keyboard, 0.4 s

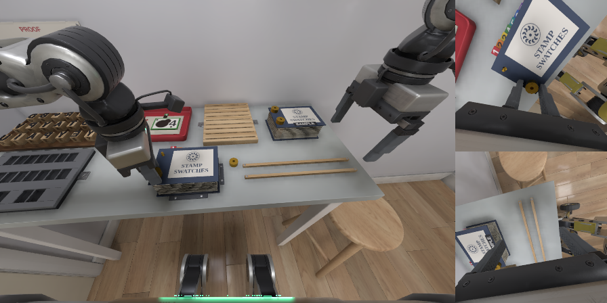R 270 220 243, 0 100 0, 8 0 -100, 110. L -157 271 181, 0 100 0, 40 0 -92, 32. Base. Head 0 49. Camera 342, 0 75 66, 100 0 0

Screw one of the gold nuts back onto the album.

L> q5
